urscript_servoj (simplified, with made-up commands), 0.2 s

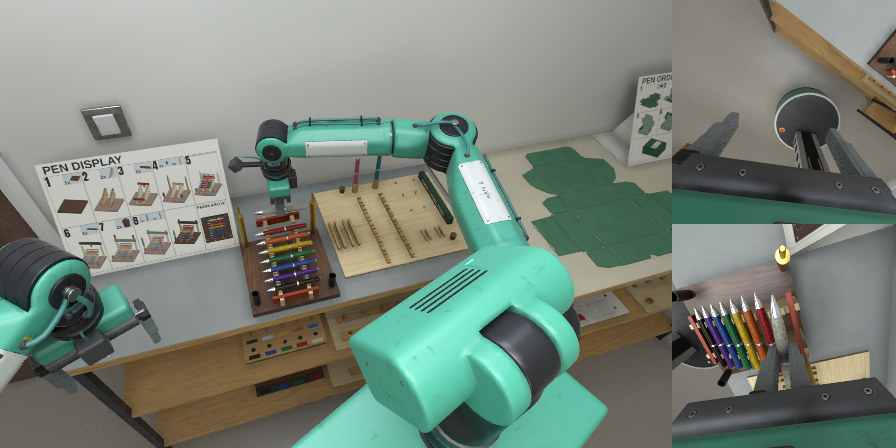R joints 101 30 -100 84 100 -87 -11, 666 -153 168, 0 0 -100, 90 -44 0, 13. L joints 121 62 -91 122 -63 105 -116, 426 283 330, 0 0 -100, 0 -100 0, 110. Torso joints 590. Camera 45 201 915, 50 -44 -75, -63 -78 4
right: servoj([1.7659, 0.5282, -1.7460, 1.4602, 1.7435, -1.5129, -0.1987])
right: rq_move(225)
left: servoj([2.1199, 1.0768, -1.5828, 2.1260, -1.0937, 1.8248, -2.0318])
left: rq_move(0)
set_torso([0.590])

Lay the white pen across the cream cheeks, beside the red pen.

right: servoj([1.7363, 0.5111, -1.7594, 1.4490, 1.7266, -1.4807, -0.2629])
right: rq_move(234)
left: servoj([2.1225, 1.0759, -1.5809, 2.1236, -1.0900, 1.8280, -2.0317])
set_torso([0.589])
